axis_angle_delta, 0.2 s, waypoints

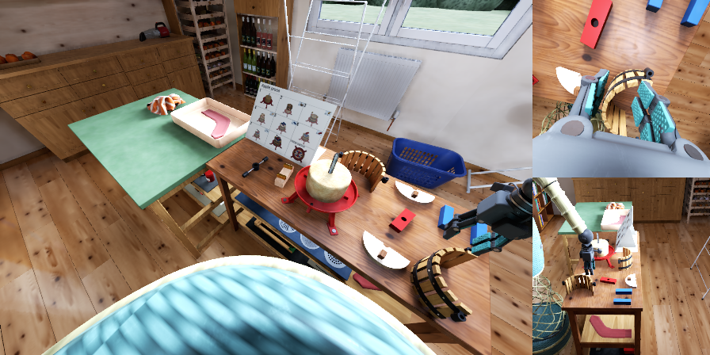R 539 -332 924, 0 1 -100, -23 -97 -1, 50. Camera 120 36 1375, 59 32 -74, 47 -88 0

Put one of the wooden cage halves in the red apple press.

position: -3.0 1.3 0.3
